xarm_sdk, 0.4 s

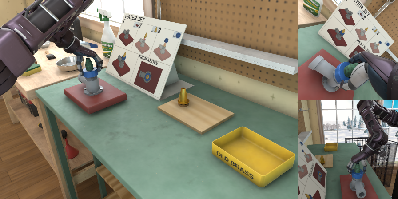R 536 11 121, 0 -1 -100, 89 -45 0, 52, tips 13 8 105, 18 72 105, 3 72 105, -11 66 102, -24 67 92. Base. Camera -213 -718 515, 75 47 -47, 50 -87 -7
arm.set_servo_cartesian([536.2, 11.3, 121.2, 179.8, 0.3, 63.1])
arm.set_gripper_position(547)
arm.move_thumb(13.0, 7.7, 104.7)
arm.move_index(18.0, 72.3, 105.2)
arm.move_middle(3.1, 72.0, 105.1)
arm.move_ring(-10.6, 65.6, 102.1)
arm.move_little(-23.6, 66.9, 92.0)
base.move(0.0, 0.0, 0.0)

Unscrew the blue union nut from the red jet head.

arm.set_servo_cartesian([536.0, 10.2, 119.8, 180.3, -0.1, 118.6])
arm.set_gripper_position(397)
arm.move_thumb(13.0, 24.7, 102.7)
arm.move_index(17.3, 60.9, 104.8)
arm.move_middle(4.1, 65.5, 105.1)
arm.move_ring(-10.4, 63.9, 101.9)
arm.move_little(-23.5, 66.7, 92.0)
